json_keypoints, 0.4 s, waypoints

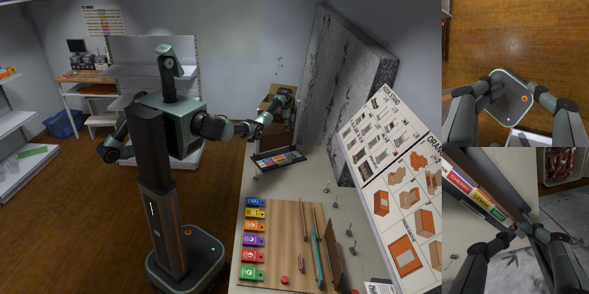R 703 -304 999, 17 -11 -98, 92 36 12, 15, tips 0 -6 144, 12 15 145, -12 37 147. L 53 293 741, -34 14 -93, 82 52 -22, 39, tips 0 29 146, 12 -28 146, -12 -28 147. Base. Camera -754 -963 1878, 64 53 -55, 62 -78 -3
{"right": {"points": [682.4, -290.8, 1116.7, 686.4, -310.6, 997.1, 718.9, -297.8, 1001.3], "thumb": [0.0, -6.4, 144.2], "index": [11.5, 14.9, 144.7], "middle": [-11.5, 36.9, 147.0]}, "left": {"points": [93.0, 276.2, 852.5, 77.1, 308.7, 734.3, 28.1, 277.5, 747.3], "thumb": [0.0, 28.7, 145.7], "index": [11.5, -27.6, 146.2], "middle": [-11.5, -28.2, 146.8]}, "base": [0.0, 0.0, 0.000]}

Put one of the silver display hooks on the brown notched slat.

{"right": {"points": [683.3, -289.2, 1110.7, 694.1, -306.2, 992.0, 713.0, -298.7, 994.4], "thumb": [0.0, 2.8, 139.9], "index": [11.5, 4.4, 140.8], "middle": [-11.5, 37.2, 147.1]}, "left": {"points": [92.9, 276.3, 852.5, 77.2, 308.7, 734.2, 28.1, 277.5, 747.2], "index": [11.5, -28.0, 146.2], "middle": [-11.5, -28.1, 146.9]}}
